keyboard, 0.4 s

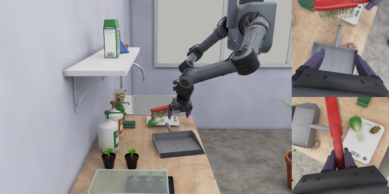R 211 543 1707, -36 91 -23, -54 0 84, 26. L 179 521 1458, -10 87 49, 98 0 20, 94. Base. Camera 688, 0 27 96, 100 1 0

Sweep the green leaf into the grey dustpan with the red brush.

R> f3 w64 e15 x26 L> a16 f32 w21
